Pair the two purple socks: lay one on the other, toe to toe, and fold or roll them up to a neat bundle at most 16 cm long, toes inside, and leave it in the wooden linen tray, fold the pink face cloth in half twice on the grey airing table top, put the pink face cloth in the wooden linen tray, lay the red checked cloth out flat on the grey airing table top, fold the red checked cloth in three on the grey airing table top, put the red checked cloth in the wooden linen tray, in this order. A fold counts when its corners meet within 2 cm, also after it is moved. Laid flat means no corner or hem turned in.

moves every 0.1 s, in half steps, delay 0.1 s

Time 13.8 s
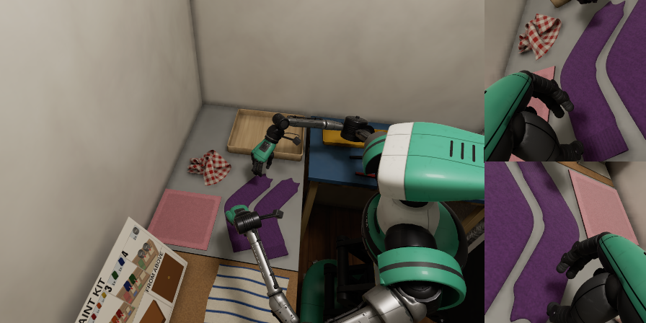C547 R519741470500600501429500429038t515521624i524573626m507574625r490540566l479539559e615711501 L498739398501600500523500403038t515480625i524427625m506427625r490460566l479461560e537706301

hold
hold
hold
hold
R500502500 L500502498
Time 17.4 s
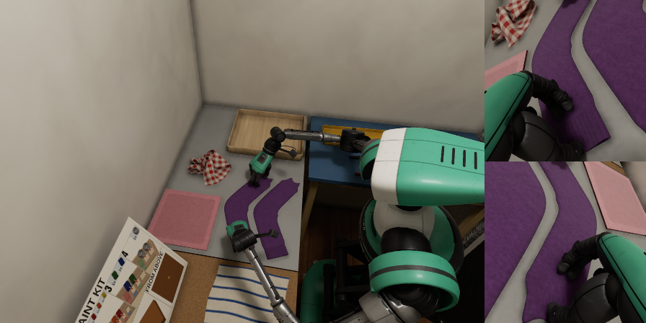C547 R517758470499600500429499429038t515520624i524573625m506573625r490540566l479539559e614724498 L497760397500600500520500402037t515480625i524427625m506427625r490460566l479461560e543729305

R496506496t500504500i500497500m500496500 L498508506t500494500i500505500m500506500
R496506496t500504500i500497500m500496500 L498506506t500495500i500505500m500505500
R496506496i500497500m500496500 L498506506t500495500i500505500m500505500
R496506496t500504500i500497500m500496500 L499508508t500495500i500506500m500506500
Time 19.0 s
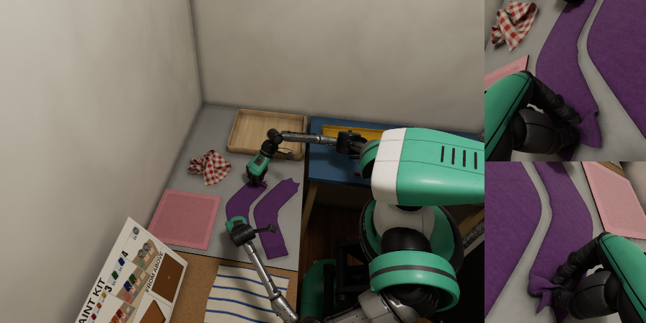C547 R514758467499600500429500429001t515537625i523553625m506553625r490540566l479539559e610726496 L496760401500600500520500402000t514464626i525451625m507449626r490460566l479461560e542729309

Rt500503499i500495499m500494499 Lt505462481i494517492m498517490r500500497l501499497
Rt501517494i498493497m499493496r500501499l500500499 Lr500500497l501499498
Rt503530487i496487494m498487492r500500497l500500497 Lr500500497l501500498
Rt505539480i495484492m498483489 Li495517492r500500497l500500498
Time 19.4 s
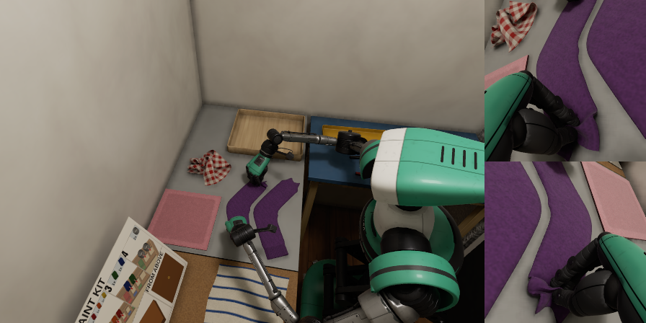C547 R514758467499600500429499429000t515538625i524549625m506550626r490540565l479539559e610726496 L496760402500600500520500402000t514462625i523451625m506448626r490460562l479460556e542729309

Rt505538481r500500497 Lr500500497l500500498
Rr500500497l501501498 Ll500500498
Ri496483492l501501498 Lr500499497l500499498
R500506502r500500497l501501498 Ll500499498
Rr500501497l500500498 Ll500499498
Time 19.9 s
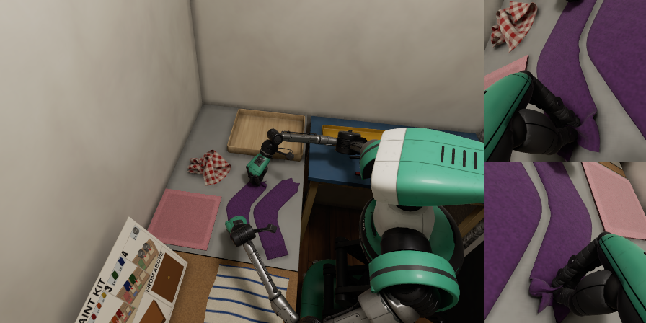C547 R514758467499600500429500429000t514539625i522550625m506550625r490540561l479540555e610726496 L496760402500600500520500402000t514462625i524453625m506448626r490460558l479460553e542729309

Rl500500498 Lr500499499
Rr500501498l500500498 Ll500499499
Rr500501498l500501498 Lr499499499
R498492502 L498492500r499499499
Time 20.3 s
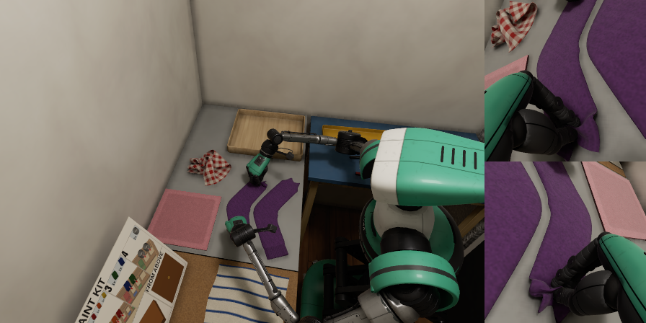C547 R514758467499600500429500429000t514539625i523550625m506550625r490541558l479541552e610726496 L496760402500600500520500402000t514462625i524453625m506448626r490458556l478458551e542729309

R494464502r500501499 L494464500
R492434503r500501499 L492434503500498500500r500499500
R496416502 L498416502
R504410502500498500500r499501499 L508412499
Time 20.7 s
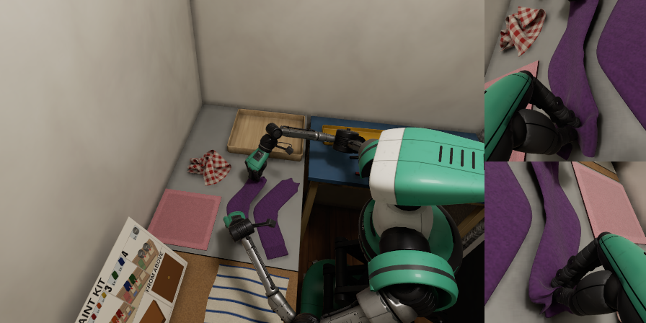C547 R513749468500600500429500429000t514539625i523550625m506550625r490542556l478541551e608724497 L495751402500600500521500402000t514462625i524453625m506448626r490457556l478458551e540727310

R512410499 L518412499498498500500
R526436496498498498500 L530436496
R540478495r500501500 L544478493
R552516492 L551516488500498498500
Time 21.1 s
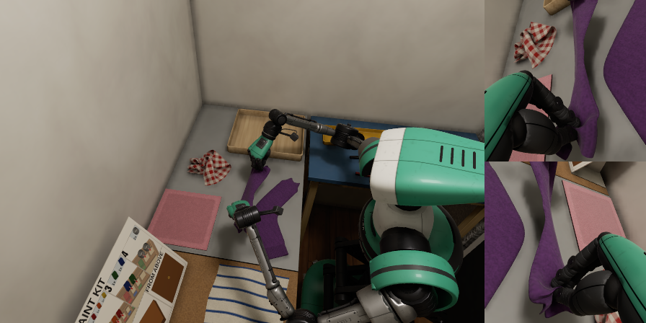C547 R517733467500600500430500428000t514539625i523550625m506550625r490542556l478541551e606719499 L500735401500600499522500402000t514462625i524453625m506448626r490457556l478458551e536721311

R555540490 L553540486
R559546490 L555548486
R564544491 L557544486
R566538491500498500500 L557540486
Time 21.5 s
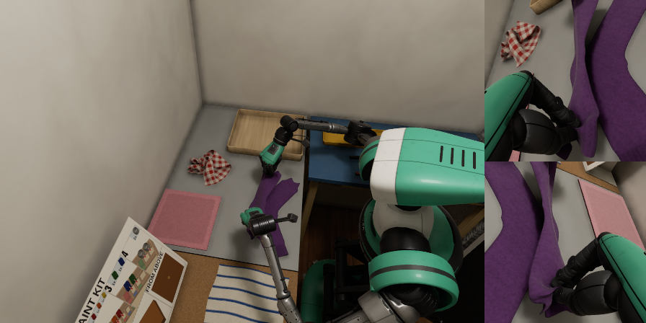C547 R529741465500600499430500428000t514539625i523550625m506550625r490543556l478541551e620717502 L512743399500600499523499403000t514462625i524453625m506448626r490457556l478458551e541726304

R568538491 L559540486
R564542491 L555540484
R556544494 L547542487
R542542499 L533542492
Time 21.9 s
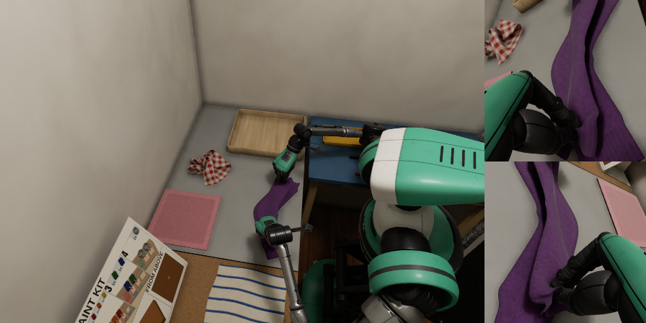C547 R544751463499600499431499428000t514539625i523550625m506550625r490543556l478541551e639721498 L525753395500600500523499403000t514462625i524453625m506448626r490457556l478458551e549731295

R524540502 L518540495
R510530501 L506530498
R504516500
R502504500502500498500
